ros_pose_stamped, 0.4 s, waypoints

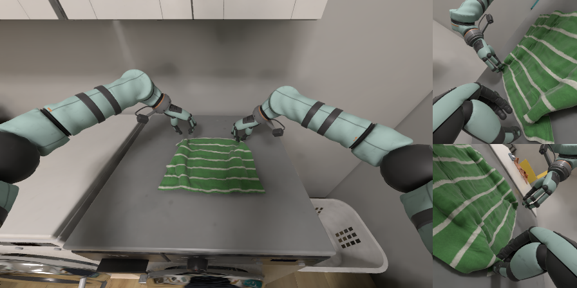R 677 -93 111, 18 0 -98, 18 98 3, 0, tips 13 34 104, 18 47 106, 3 48 105. L 680 117 145, 13 0 -99, -16 99 -2, 22, tips 13 -22 104, 18 -57 105, 3 -57 105. Base. Head 0 24. Camera 247 0 468, 75 0 -66, 0 -100 0
right_pose: {position: {x: 0.6773, y: -0.0929, z: 0.1112}, orientation: {x: 0.090, y: 0.992, z: 0.007, w: 0.091}}
right_gripper: {position: 0.0003}
right_thumb: {thumb_x: 0.0132, thumb_y: 0.0344, thumb_z: 0.1043}
right_index: {index_x: 0.0181, index_y: 0.0465, index_z: 0.1056}
right_middle: {middle_x: 0.0032, middle_y: 0.0480, middle_z: 0.1053}
left_pose: {position: {x: 0.6798, y: 0.1173, z: 0.1455}, orientation: {x: -0.083, y: 0.994, z: -0.006, w: 0.065}}
left_gripper: {position: 0.0217}
left_thumb: {thumb_x: 0.0127, thumb_y: -0.0223, thumb_z: 0.1042}
left_index: {index_x: 0.0181, index_y: -0.0565, index_z: 0.1054}
left_middle: {middle_x: 0.0033, middle_y: -0.0567, middle_z: 0.1051}
base: {forward: 0.0000, left: 0.0000, turn_left: 0.000}
head: {pan: 0.001, tilt: 0.420}

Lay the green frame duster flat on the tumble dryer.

right_pose: {position: {x: 0.6773, y: -0.0927, z: 0.1112}, orientation: {x: 0.091, y: 0.992, z: 0.007, w: 0.092}}
right_gripper: {position: 0.0000}
right_thumb: {thumb_x: 0.0139, thumb_y: 0.0413, thumb_z: 0.1022}
right_index: {index_x: 0.0175, index_y: 0.0404, index_z: 0.1035}
right_middle: {middle_x: 0.0033, middle_y: 0.0447, middle_z: 0.1038}
left_pose: {position: {x: 0.6820, y: 0.1454, z: 0.1470}, orientation: {x: -0.083, y: 0.996, z: -0.004, w: 0.037}}
left_gripper: {position: 0.0136}
left_thumb: {thumb_x: 0.0128, thumb_y: -0.0247, thumb_z: 0.1042}
left_index: {index_x: 0.0180, index_y: -0.0535, index_z: 0.1053}
left_middle: {middle_x: 0.0033, middle_y: -0.0550, middle_z: 0.1050}
base: {forward: 0.0000, left: -0.0001, turn_left: 0.000}
head: {pan: 0.004, tilt: 0.419}
